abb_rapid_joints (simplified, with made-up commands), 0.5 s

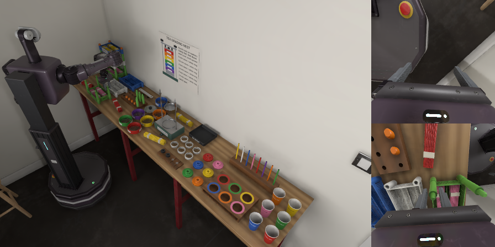R joints 99 45 -115 104 -70 1 96, 461 -210 893, 0 0 -100, -78 62 0, 29. L joints 8 21 -119 31 3 -8 117, 74 293 393, 0 0 -100, 0 100 0, 110. Torso joints 745. Base. Camera -1198 -1250 2101, 73 16 -66, 21 -98 0
T_ROB_R: MoveAbsJ [99.0,44.9,-114.9,104.0,-70.5,1.4,96.3], v10, fine, tool0;
T_ROB_R: g_MoveTo 28.7;
T_ROB_L: MoveAbsJ [8.1,20.9,-119.3,30.6,3.0,-8.5,116.8], v10, fine, tool0;
T_ROB_L: g_MoveTo 110.0;
Set_torso [745.2];
Set_base [0.0,0.0,0.0];

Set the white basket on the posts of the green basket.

T_ROB_R: MoveAbsJ [109.2,50.7,-118.4,103.3,-74.1,8.3,87.2], v200, fine, tool0;
T_ROB_R: g_MoveTo 23.7;
T_ROB_L: MoveAbsJ [7.9,20.7,-119.3,30.1,3.0,-8.2,116.9], v10, fine, tool0;
